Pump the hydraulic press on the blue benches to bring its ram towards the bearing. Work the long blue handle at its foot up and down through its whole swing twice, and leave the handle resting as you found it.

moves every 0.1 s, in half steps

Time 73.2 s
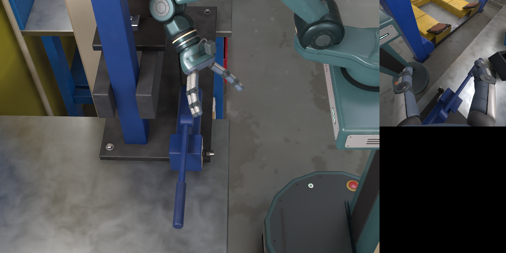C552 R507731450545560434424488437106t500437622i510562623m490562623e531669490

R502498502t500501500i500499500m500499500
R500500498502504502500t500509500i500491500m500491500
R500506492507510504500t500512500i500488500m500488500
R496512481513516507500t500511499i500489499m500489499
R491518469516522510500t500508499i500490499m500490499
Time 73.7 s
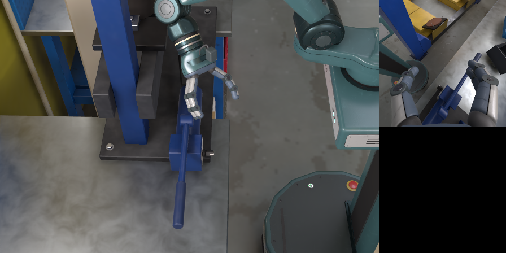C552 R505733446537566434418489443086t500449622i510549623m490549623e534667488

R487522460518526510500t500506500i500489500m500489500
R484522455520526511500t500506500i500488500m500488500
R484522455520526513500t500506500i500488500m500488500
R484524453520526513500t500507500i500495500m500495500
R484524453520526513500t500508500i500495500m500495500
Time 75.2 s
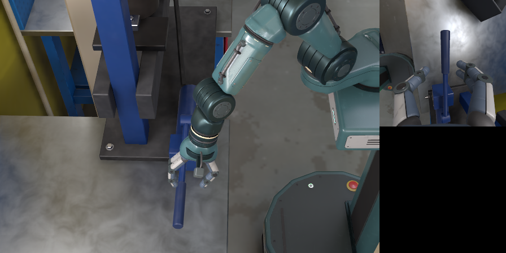C552 R490757412473594479404474505048t500469622i510531623m490531623e542666450

R498510491510516509500
hold
R502500502
hold
R502498502
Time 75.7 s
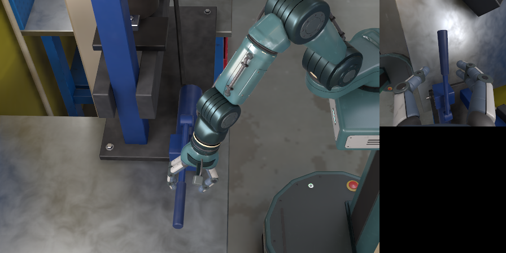C552 R489758411470594483405471509048t500469622i510531623m490531623e543667445

hold
hold
hold
R505498505502502500500
hold
R503498503500500500500
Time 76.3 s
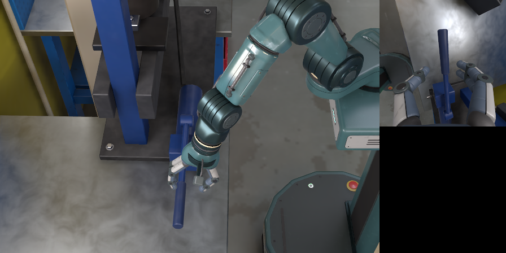C552 R490758412470594485405471509048t500469622i510531623m490531623e543667445

hold
hold
R496512499t500505500i500495500m500495500
R489528493
R482544490500502500500t500505500
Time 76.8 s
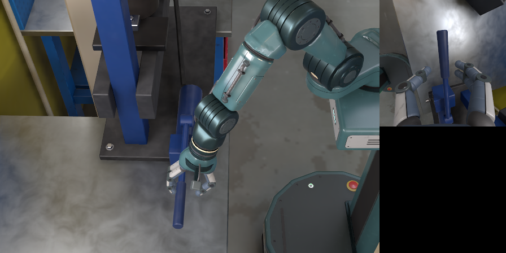C552 R488763410470594485405471509041t500472622i510527623m490527623e541669443

R478556489t500505500i500496500m500496500
R482558490t500505500i500496500m500496500
R485552493t500505500i500496500m500496500
R491536496t500505500i500496500m500496500
R498522500t500504500i500496500m500496500
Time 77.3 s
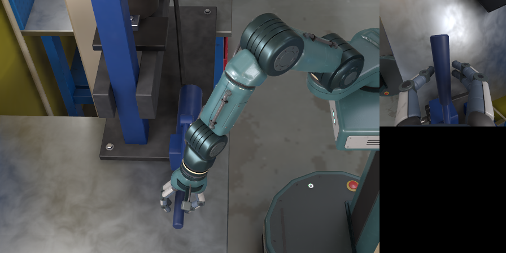C552 R483776408470594485405471510028t500479622i510522623m490522623e532678437

R502510500t500504500i500496500m500496500
Rt500504500i500496500m500496500
R503498503t500504500i500496500m500496500
R503498503t500504500i500496500m500496500
Rt500504500i500496500m500496500
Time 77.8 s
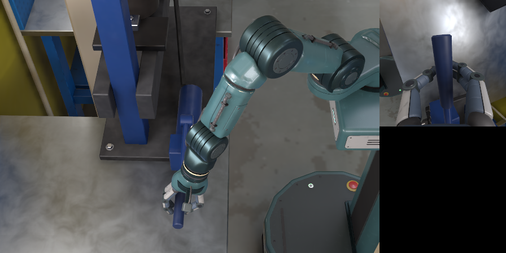C552 R483777408470594485405471510017t500485622i510516623m490516623e531679437

Rt500504500i500496500m500496500
Rt500504500i500496500m500496500
Rt500504500i500496500m500496500
Rt500504500i500496500m500496500
Rt500504500i500496500m500496500
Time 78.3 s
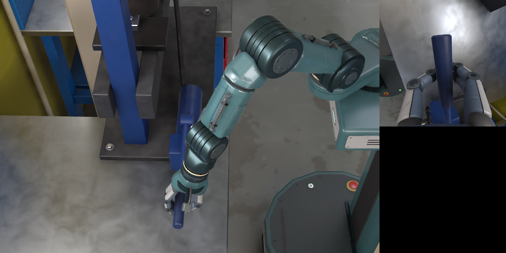C552 R483777408470594485405471510005t500491622i510511623m490511623e531679437

Rt500504500i500496500m500496500
R502492502498500500500t500504500i500496500m500496500
R503484503t500503500i500496500m500496500
R503468503496500501500t500499500i500496500m500496500
R503446505491500502500t500503499i500499500m500499500
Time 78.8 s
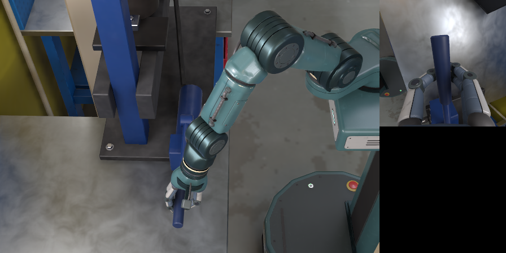C552 R483774408470594483405471511003t500490624i510508624m490506623e532677438

R504428511487500501500t500518491i500490495m500492496
R506410518487500501500t500529482i500482490m500484491
R505408524487500501500t500533476i500477486m500479487
R506414528487500501500t500530478
R505416534487500501500t500528480i500480489m500479488
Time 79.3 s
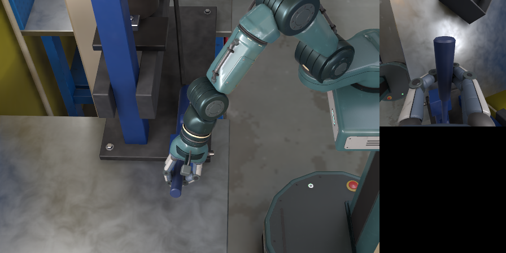C552 R484753412469591472405472514000t500496621i510504621m490505622e540667452

R506418538487500501500t500527481i500482490
R505424540487500501500i500483491
R505434540490500500500i500482490
R505448534494500501500
R504460528496500501500
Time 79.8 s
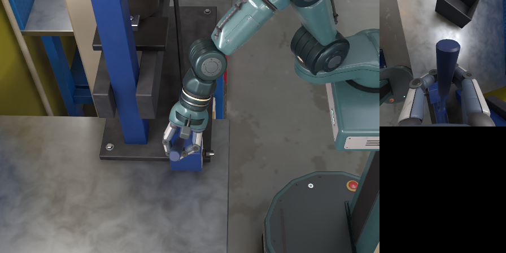C552 R484739420469588463405473516000t500496621i510503621m490506623e547661465

R504472519
R503480513
hold
hold
R501490504
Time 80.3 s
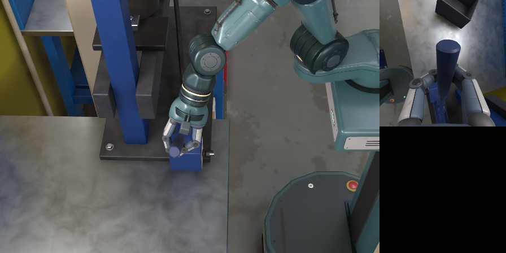C552 R484739420469588462405474517000t500496621i510502620m490506623e548661467

R501502496504502501500
R500522482510502502500
R500544471512500501500
R499562467515500499500
R499574467516500500500
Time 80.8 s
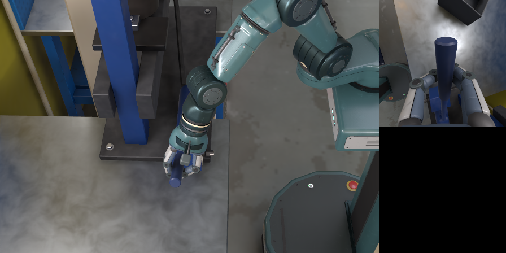C552 R484753412470591471405473514000t500497621i510503621m490505622e541665456

R498586473516502502500
R498588481516502502500
R500578490514500501500
R500562498510500500500m500483490
R500536502506502501500
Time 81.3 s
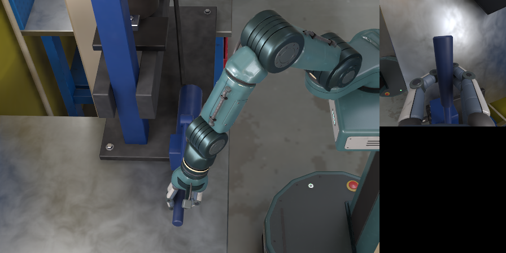C552 R483776407471594484405472510000t500498620i510503621m490502620e532677439

R501514504504502501500t500524483i500481489
R501496504500502502500
R501484504
R501466506494500501500
R500446508489500502500
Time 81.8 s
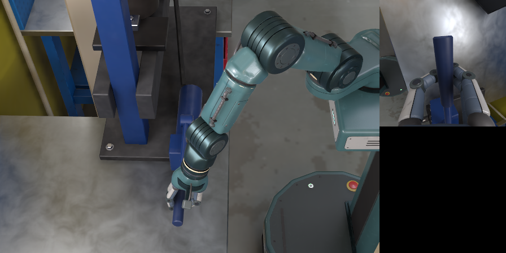C552 R484773407470594483405472510000t500498620i510503621m490502620e532677438

R501430513487500503500
R500422516487502501500
R501420523487502501500
R502420527487500503500
R503420533487500501500
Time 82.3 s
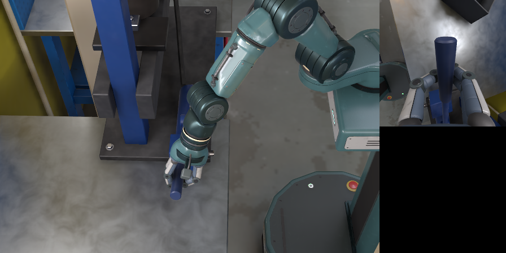C552 R484755411469591472405472514000t500498620i510503621m490503621e539668451

R502420537487500501500
R503426540489500502500
R503434542489500502500
R502446537491502502500
R503456531495502503500
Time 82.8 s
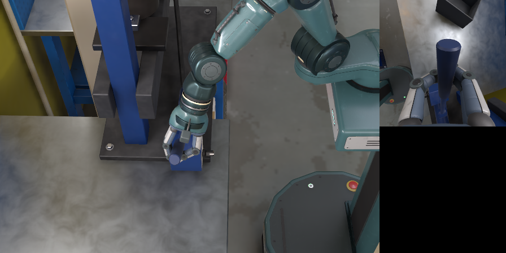C552 R484741419469588463405474517000t500498620i510502620m490504622e546662464

R502466525498500502500
R502476519i500483491m500481489
R500488508
R500502500505502503500
R499524485510502502500
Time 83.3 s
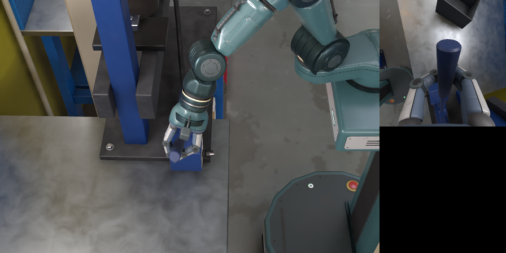C552 R484742418469588464405474516000t500498620i510502620m490503622e546662465

R498546473514500501500
R497564469516500502500
R499574469516502502500
R499582475516502502500
R500584484516500500500
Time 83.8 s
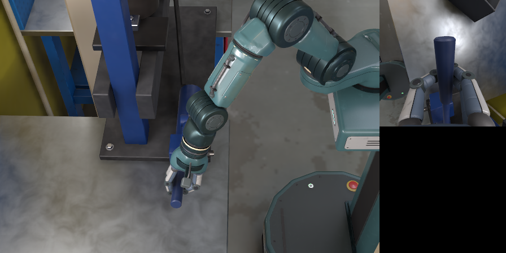C552 R484764409470593477405472512000t500498620i510502621m490502621e537670448

R500576492515500499500
R500562498512502503500
R502538502508502502500
R501516504t500524483i500482489m500484491
hold
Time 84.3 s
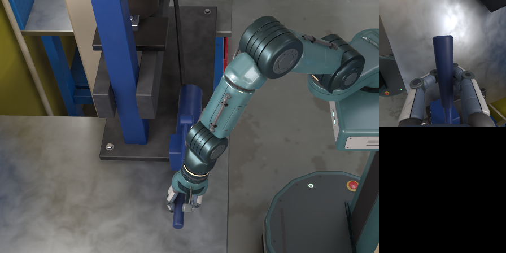C552 R483777407470594485405472510000t500499619i510502621m490502621e531679437

hold
R501502504t500518488i500486492m500487493
R501500504t500506497i500495498m500496498
R503492505t500499500i500501500m500501500
R506484508t500498500i500502500m500502500
R514466509t500498500i500502500m500503500
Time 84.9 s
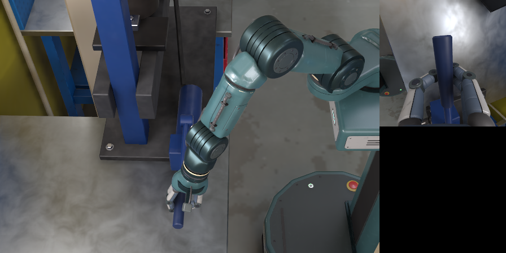C552 R483777407470594485405472510000t500496620i510505622m490504621e532678437

R522444513t500497499i500503499m500503499
R529422517t500486501i500512500m500513501
R534410520t500477502i500521499m500523500
R536412521t500472502i500529497m500530498
R532422520t500471501i500535494m500536494
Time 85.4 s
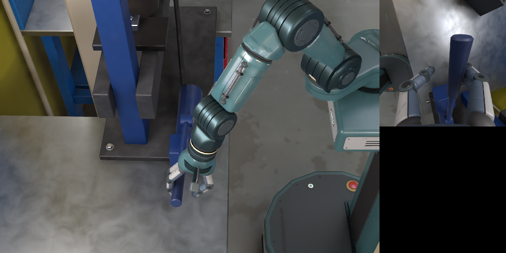C552 R489759410471594484404472510043t500474622i510532624m490533624e543667444

R526440514502500502500t500472500i500537491m500537491
R515464507t500472499i500527497m500527497
R504486501t500482500i500509503m500510502
Ri500499505m500499505
Rt500495500m500495504
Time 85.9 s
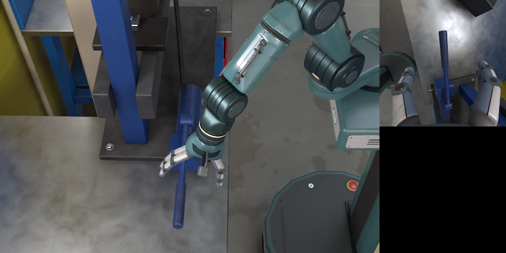C552 R492750412470594485405471510106t500439623i510565621m490567621e548663448

Rm500496502
hold
hold
hold
hold
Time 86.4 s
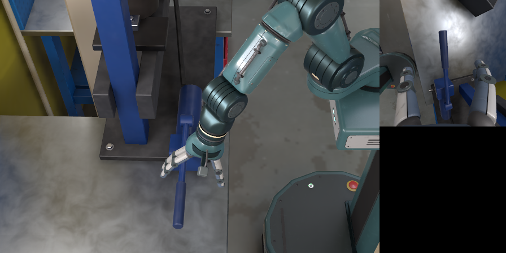C552 R492750412470594485405471510106t500436623i510563623m490563623e548663447

hold
hold
hold
hold
hold
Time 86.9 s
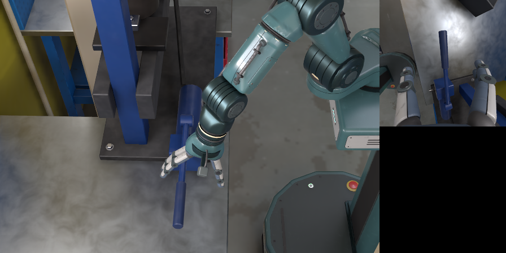C552 R492750412470594485405471510106t500436623i510563623m490563623e548663447

R502498502
done
